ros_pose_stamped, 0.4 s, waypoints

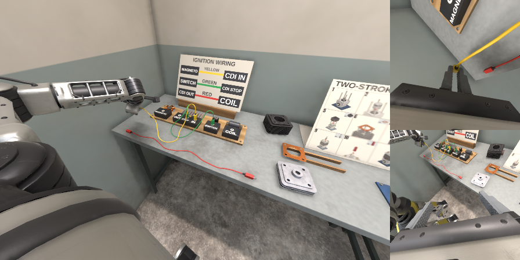R 265 -235 311, 34 69 -64, 88 -48 -5, 110. L 405 610 119, 27 67 -69, -74 -32 -59, 12. Base. Head 35 40. Camera 110 48 447, 63 44 -64, 57 -82 0
right_pose: {position: {x: 0.2650, y: -0.2348, z: 0.3111}, orientation: {x: -0.785, y: -0.453, z: -0.351, w: 0.237}}
right_gripper: {position: 0.1100}
left_pose: {position: {x: 0.4048, y: 0.6105, z: 0.1189}, orientation: {x: -0.810, y: 0.436, z: 0.044, w: 0.390}}
left_gripper: {position: 0.0118}
base: {forward: 0.0000, left: 0.0000, turn_left: 0.000}
head: {pan: 0.606, tilt: 0.700}

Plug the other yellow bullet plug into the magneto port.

right_pose: {position: {x: 0.2651, y: -0.2348, z: 0.3111}, orientation: {x: -0.785, y: -0.453, z: -0.351, w: 0.237}}
left_pose: {position: {x: 0.4388, y: 0.5929, z: 0.1483}, orientation: {x: -0.902, y: 0.210, z: -0.168, w: 0.338}}
left_gripper: {position: 0.0000}
base: {forward: -0.0001, left: 0.0000, turn_left: 0.000}
